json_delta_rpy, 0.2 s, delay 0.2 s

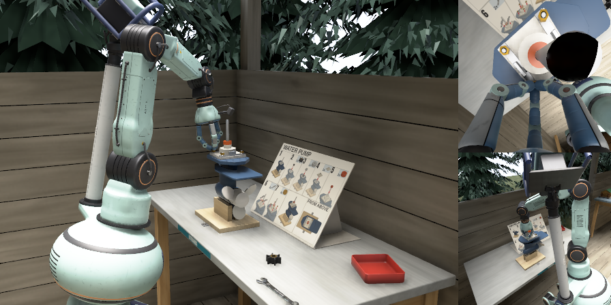R 304 134 1000, 13 -15 -98, -94 -34 -8, 2, tips 0 -8 144, 8 5 145, -9 5 145. Base. Camera -429 -1377 1313, 46 87 -20, 88 -47 0

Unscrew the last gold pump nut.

{"arm": {"position": {"x": -0.4, "y": -0.6, "z": 0.1}, "rotation": {"roll": 4.4, "pitch": -2.9, "yaw": -23.7}, "grip": 0.14, "index": {"index_x": 0.1, "index_y": 0.1, "index_z": -0.9}, "middle": {"middle_x": 1.1, "middle_y": -0.5, "middle_z": -0.6}}}
